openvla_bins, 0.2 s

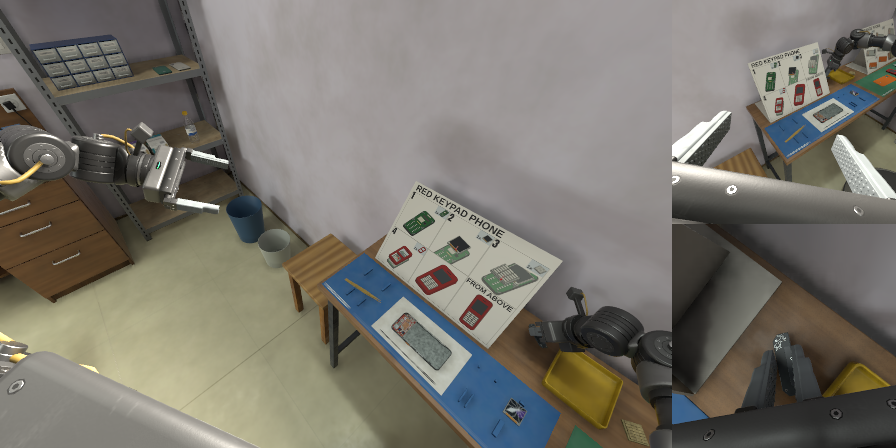R 548 291 747, -1 37 93, 100 -2 2, 18. L -250 -82 585, 92 17 37, 4 86 -51, 110. Camera 775, 0 -71 -70

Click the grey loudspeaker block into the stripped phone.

131 121 116 118 118 115 35 128 128 128 128 128 128 255
